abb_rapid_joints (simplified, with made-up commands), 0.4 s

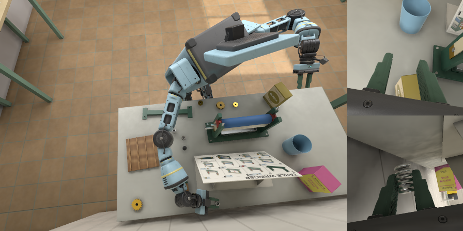R joints 93 57 -68 48 -44 58 -78, 671 -478 935, 60 61 -52, -72 70 -1, 22. L joints 136 81 -89 131 -93 57 25, 480 283 1125, 66 -38 -64, -50 -87 0, 36. Torso joints 417. Base. Camera 473 -591 1962, -31 21 -93, 59 81 -2
T_ROB_R: MoveAbsJ [92.8,57.3,-68.0,47.9,-43.6,58.4,-77.8], v10, fine, tool0;
T_ROB_R: g_MoveTo 21.7;
T_ROB_L: MoveAbsJ [135.8,81.5,-88.8,131.0,-93.0,57.4,25.2], v10, fine, tool0;
T_ROB_L: g_MoveTo 36.2;
Set_torso [417.2];
Set_base [0.0,0.0,0.0];

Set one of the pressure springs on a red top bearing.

T_ROB_R: MoveAbsJ [98.2,61.5,-64.2,39.7,-41.8,76.3,-83.3], v300, fine, tool0;
T_ROB_R: g_MoveTo 18.8;
Set_base [0.0,-0.1,0.0];
